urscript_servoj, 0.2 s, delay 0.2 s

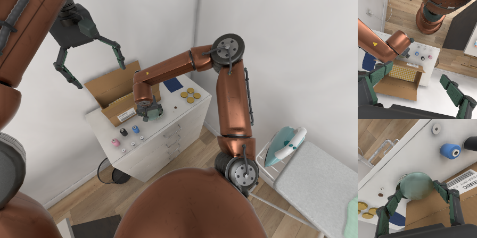R joints 125 64 -115 105 -85 64 -95, 608 -209 922, 32 -14 -94, 40 91 0, 100. L joints 149 20 -102 42 146 -108 53, 584 -78 1275, 0 0 -100, 0 100 0, 138. Torso joints 282. Camera 144 -45 1568, 41 -35 -84, -65 -76 0
servoj([2.1762, 1.1223, -2.0116, 1.8331, -1.4914, 1.1140, -1.6547]) # right
rq_move(70) # right
servoj([2.6035, 0.3518, -1.7867, 0.7402, 2.5444, -1.8779, 0.9329]) # left
rq_move(0) # left
set_torso([0.282])

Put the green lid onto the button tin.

servoj([2.1615, 1.2405, -2.0364, 1.8969, -1.5905, 1.0375, -1.8177]) # right
rq_move(89) # right
servoj([2.6034, 0.3518, -1.7866, 0.7392, 2.5438, -1.8788, 0.9322]) # left
